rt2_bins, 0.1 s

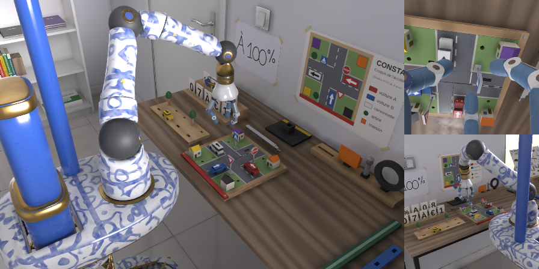R 483 106 128, 1 -4 -100, 93 -37 3, 48, tips 0 -32 146, 28 16 146, -28 16 146. Base. Camera -178 -778 827, 44 69 -57, 84 -54 0

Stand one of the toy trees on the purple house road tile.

0 125 146 128 129 128 133 169 128 128 128 128 128 128 128 128 128 128 128 128
